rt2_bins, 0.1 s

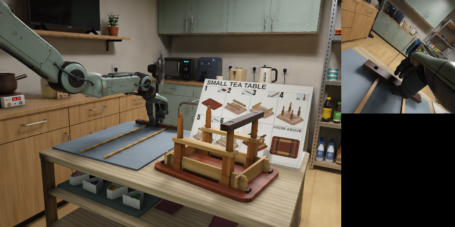R 874 -167 46, 17 -2 -99, 98 -10 17, 34, tips 20 30 149, 31 83 150, 9 83 150, -13 48 80. Base. Camera -320 -729 381, 90 37 -22, 38 -92 2

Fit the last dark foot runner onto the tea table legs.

0 128 128 125 128 128 128 180 128 128 128 128 128 128 128 128 128 128 128 128 128 128 128
